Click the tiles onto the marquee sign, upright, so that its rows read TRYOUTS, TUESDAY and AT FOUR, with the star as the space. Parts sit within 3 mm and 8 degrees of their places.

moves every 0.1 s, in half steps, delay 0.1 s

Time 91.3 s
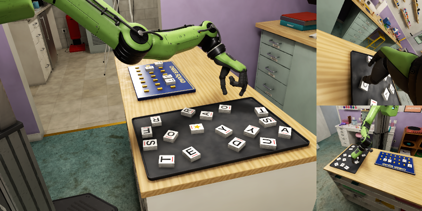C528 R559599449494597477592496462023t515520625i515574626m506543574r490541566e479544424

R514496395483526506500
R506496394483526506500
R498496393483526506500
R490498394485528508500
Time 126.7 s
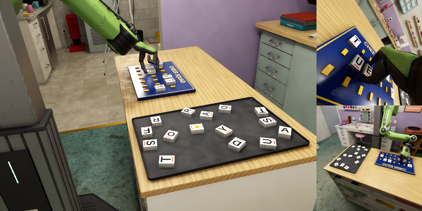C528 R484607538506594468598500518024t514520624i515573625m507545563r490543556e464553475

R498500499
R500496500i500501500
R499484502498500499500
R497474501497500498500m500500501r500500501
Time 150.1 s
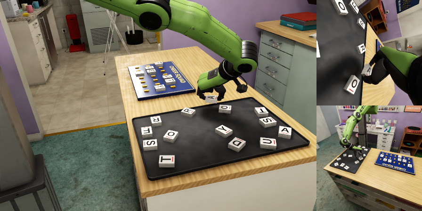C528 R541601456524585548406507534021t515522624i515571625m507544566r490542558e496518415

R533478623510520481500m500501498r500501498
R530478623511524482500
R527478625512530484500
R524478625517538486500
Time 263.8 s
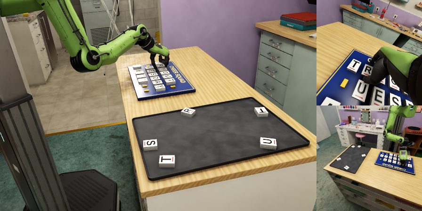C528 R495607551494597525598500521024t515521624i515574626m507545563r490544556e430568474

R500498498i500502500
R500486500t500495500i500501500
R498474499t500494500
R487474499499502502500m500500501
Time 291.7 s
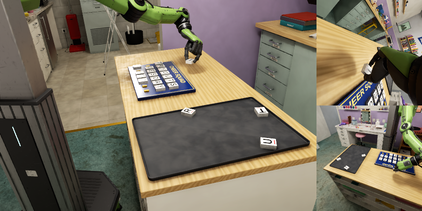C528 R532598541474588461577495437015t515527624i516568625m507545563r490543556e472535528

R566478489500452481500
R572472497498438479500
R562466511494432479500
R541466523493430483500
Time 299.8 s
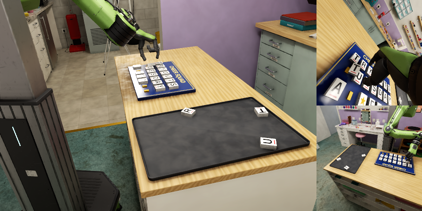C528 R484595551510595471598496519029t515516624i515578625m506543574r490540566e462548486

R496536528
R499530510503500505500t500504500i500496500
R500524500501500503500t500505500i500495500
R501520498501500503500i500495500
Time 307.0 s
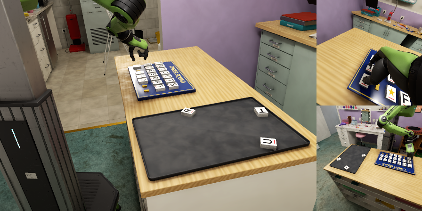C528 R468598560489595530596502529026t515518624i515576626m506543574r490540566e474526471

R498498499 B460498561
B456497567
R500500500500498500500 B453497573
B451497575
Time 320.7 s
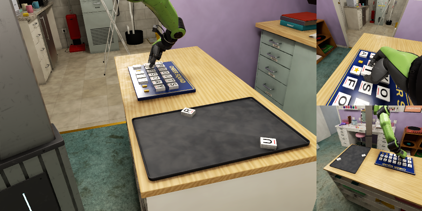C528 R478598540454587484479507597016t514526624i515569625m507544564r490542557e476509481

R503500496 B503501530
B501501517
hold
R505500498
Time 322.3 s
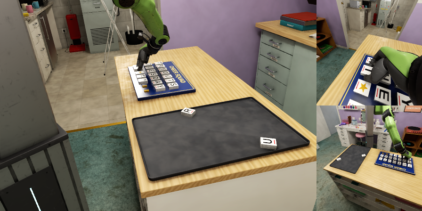C528 R469606546457590489479502598016t515525624i515569625m507544564r490542557e471515482

hold
Ri500502500
R498498501
R500488500498498505500t500499500i500503500
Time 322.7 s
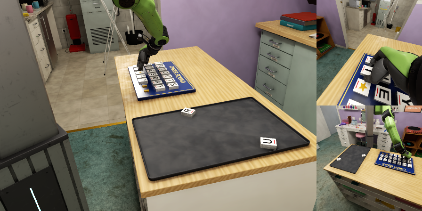C528 R469607546458590490480502598017t515524624i515569625m507544564r490542557e471515482

R502476499496496511500t500499500
R505476491496492506500m500500501r500500501
R505484482496488502500t500499500m500499504r500499504
R506494473496488500500m500500506r500498506
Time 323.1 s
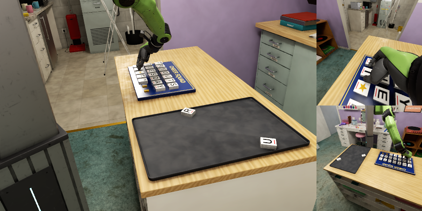C528 R469603546454588487477503597020t515523624i515572625m507544564r490542557e471514483

R507502471498492501500m500500506r500498506
R504510479499498498500m500500506r500499505
R501516488498502496500
R499518494498504495500
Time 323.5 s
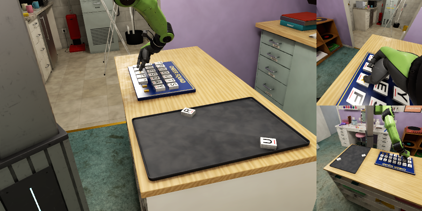C528 R471603541456588483472505596020t515523624i516572625m507544573r490540565e472513482

R500522489498504495500i499500501
hold
R499518492
R499510494496500502500i497500501
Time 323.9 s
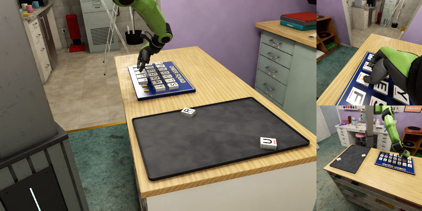C528 R471604541458589485473504596020t515523624i517572625m506544574r490540565e472514482

R499498498496496506500
R500476500492492508500i497501501
R501458502491490509500
R500464500494492507500i501500500
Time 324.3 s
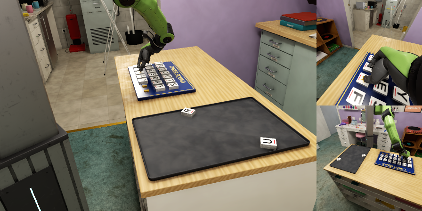C528 R471602541455587482470504595020t515523624i514572626m507544574r490540565e472513482

hold
hold
hold
B500500499
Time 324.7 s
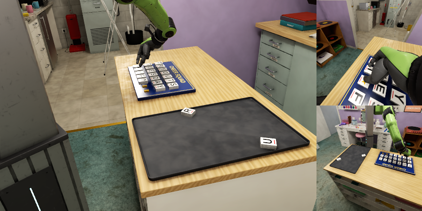C528 R471597540453585479467505594020t515523624i515572626m507543574r490540565e471511484

B503500491
B507500475
B511500457
R502500499 B514499442
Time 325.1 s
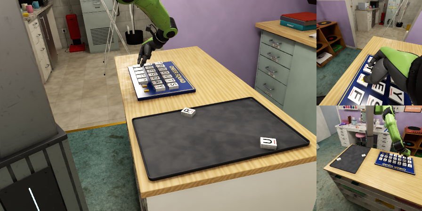C528 R475597538452586480471506596020t515523624i515572626m507544574r490540565e474511480

R504500498500502500500r500500501 B517499433
B518499430
R500500500 B517499431
B515499437
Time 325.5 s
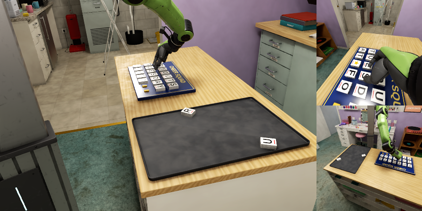C528 R492598525449585489487506599020t515523624i515572626m507544574r490540566e481511470

B513499450
B509499466
R497500503 B504500484
B494500495
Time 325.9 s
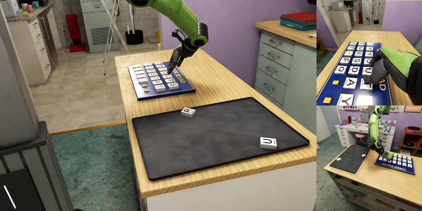C528 R507598511448585497503506600020t515523624i515572626m507544574r490540566e487512457

R496498501500498500500 B481500497
B467500492
B455500488
B446500484
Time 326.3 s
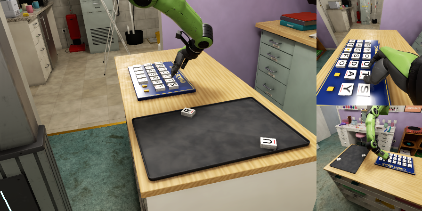C528 R512598499448586497505506600020t515523624i515572626m507544574r490540566e492511442

B440500481
B438500479
R500500500 B441501478
B447500479
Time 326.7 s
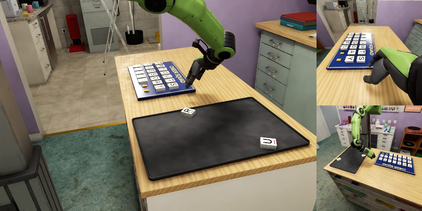C528 R523598470448585500510506599020t515523624i515572626m507544574r490540566e499511418

B456500484
B468500488
R497500507 B482500491
hold
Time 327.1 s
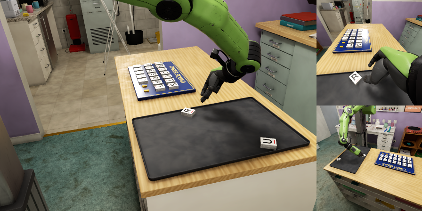C528 R532597443448585504515505599020t515523624i515572626m507544574r490540566e506511394

hold
hold
hold
hold
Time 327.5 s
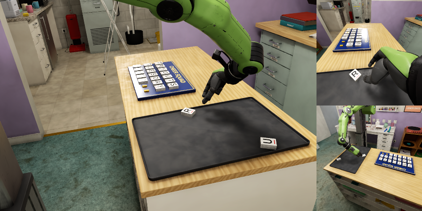C528 R533598443448585503516506599020t515523624i515572626m507544574r490540566e506511392

hold
hold
hold
hold
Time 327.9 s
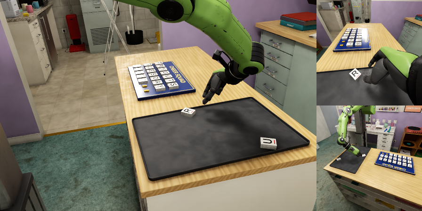C528 R533598442448585503516506599020t515523624i515572626m507544574r490540566e506511392

hold
R494498501503486492500t500493501i500506500
R489498504507472485500
R483496509511456476500
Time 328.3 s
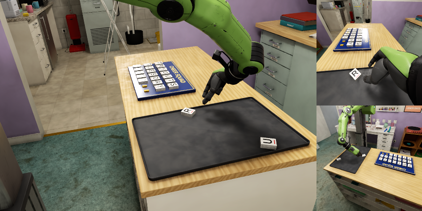C528 R533598442450586502512504599022t515521624i515573626m507544574r490540566e507511392

R480496510514446473500
R477496510515440471500
R475498509517440472500
R475498509518438474500
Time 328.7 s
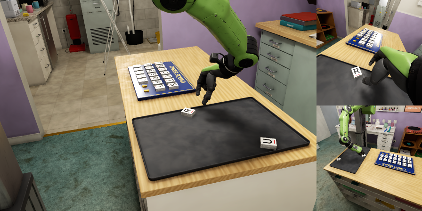C528 R529597444468595495475496597030t515516625i515578626m507544574r490540566e508506395

R474498510520438475500
R473500509520438478500
R473500509519440479500
R475500509518450484500
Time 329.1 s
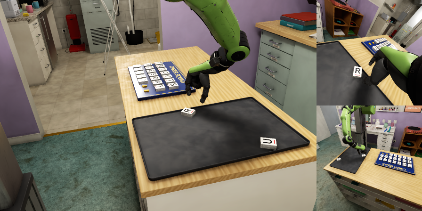C528 R525597446488599499434493574030t515516625i515578626m507544574r490540566e508502400

R481500505514462488500
R489500501506480495500
R496500499501494498500
hold
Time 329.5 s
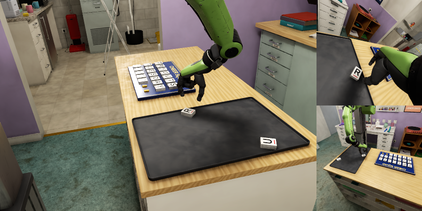C528 R521598447496600507415493552030t515516625i515578626m507544574r490540566e508499404

R500498500500500500500
R501502496498500499500
R513520470495502491500
R523536444489504484500
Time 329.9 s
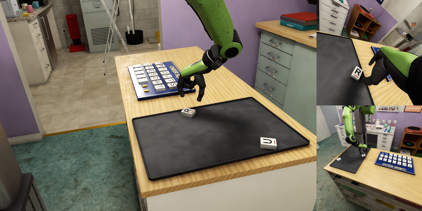C528 R521598446498600506414495552030t515516625i515578626m507544574r490540566e508499404

R517534455492506484500
R505526481499506489500
R498520496502504491500
R497514498501502493500
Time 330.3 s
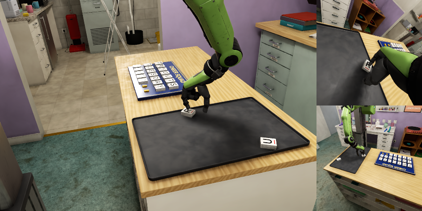C528 R525605439508600502417505555030t515516625i515578626m507544574r490540566e509499401

R497506490500500500500
R496502482499500504500
R498492486498498509500
R500478500499496512500
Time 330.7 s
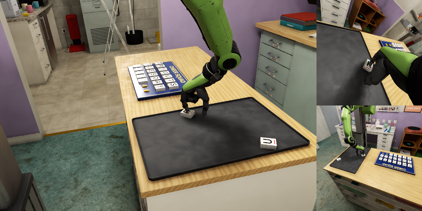C528 R524606437507600502417504555030t515516625i515578626m507544574r490540566e509500399

R488462531505492516500
R474452556508492519500
R480466545506494512500
hold
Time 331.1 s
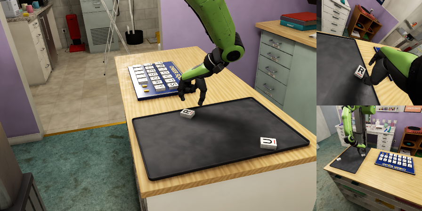C528 R521598444495600506414493551030t515516625i515578626m507544574r490540566e509499402

R498498499502500501500
R500500497
R500502497
R492514491500500497500
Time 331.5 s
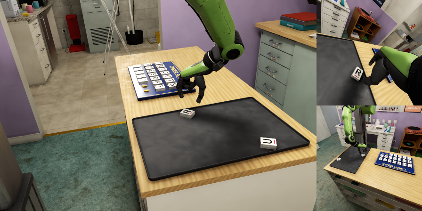C528 R520598445494600507414491550030t515516625i515578626m507544574r490540566e508499403

R485528483501502496500
R486534482502504494500
R489532484505504491500
R493530492504504488500
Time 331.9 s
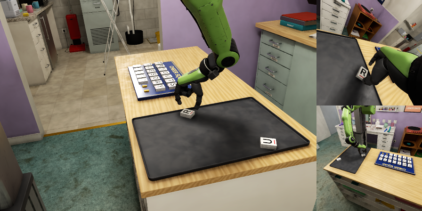C528 R518603442498600508415494552030t515516625i515578626m507544574r490540566e509500400

R497528498504504488500t500507500i500495500
R497524500503506490500t500508500i500494500
R497520500505506491500t500508500i500494500
R498512499t500503500i500493500
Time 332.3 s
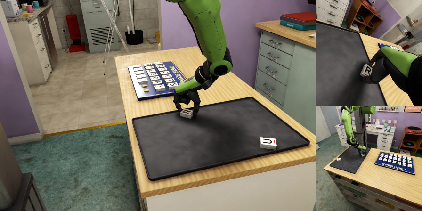C528 R518609441506599511416500555022t515521625i515574626m507544574r490540566e509502397

Rt501507498i501493498r500500499
Rt502513497i502486497m500500497r500500497
R502500501t503519495i503482495
R502494501498498503500m500500497r500500497
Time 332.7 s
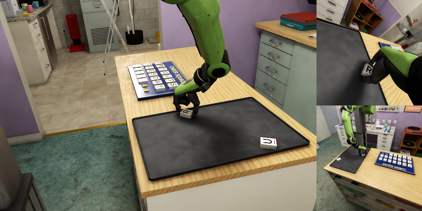C528 R517610441508599512417500555021t514522624i515572625m507544572r490540564e508503396

R500484500495496506500t502518496m500500497r500500497
R502470501495494514500m500500497r500500497
R504462505496492515500m500500497r500500497
R505472529501498506500
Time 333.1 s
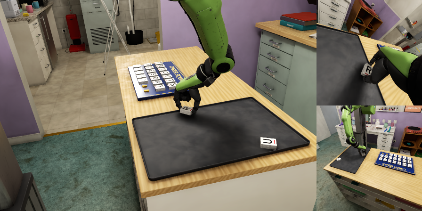C528 R518606441501600509415496553020t515523624i516572625m507544568r490540561e509501398

R505484559506506495500m500500497r500501497
R506488593514514488500
R508484617519522485500
R511480625521530483500i501483496m500501498r500501498
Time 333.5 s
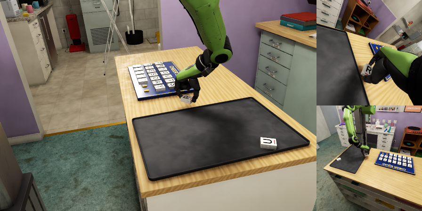C528 R520601460507598517420496559020t515523624i516572625m507544565r490541558e508501403

R513476627524536483500
R513478619527548485500
R513484607527558488500
R511490587525566494500
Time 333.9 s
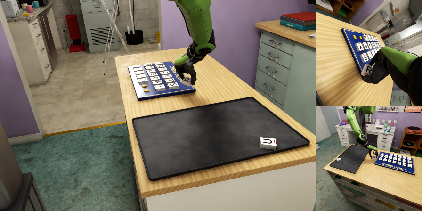C528 R523597485526593528443491582021t515523624i515572625m507545564r490542556e507504404

R506494568523568500500
R501498551521568506500
R492502539518568509500
R485504529516570512500
